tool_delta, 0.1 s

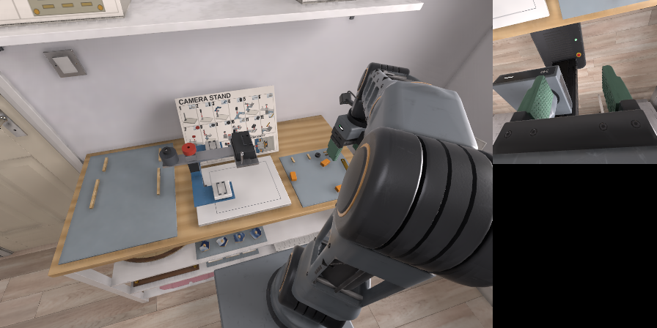R 266 403 386, 0 100 0, 97 1 24, 69. Base. Head -15 50. Camera 737, 0 77 64, 100 0 0

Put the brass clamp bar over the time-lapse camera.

R512529533500500502463 B500500500 E500500
